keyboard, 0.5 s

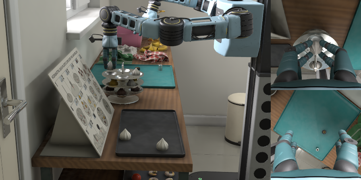R 53 343 2095, -29 94 -19, -53 0 85, 112, tips 18 -66 131, 19 66 131, -19 66 131, -19 -66 131. L -105 407 1658, 0 100 0, 3 0 100, 16, tips 19 16 130, 19 -16 130, -19 -15 130, -19 15 130. Base. Camera 564, 0 30 95, 100 -1 0

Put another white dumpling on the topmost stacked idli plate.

R> x1 L> a1 f23 s1 x15 index 0 -1 0 middle 0 -2 1
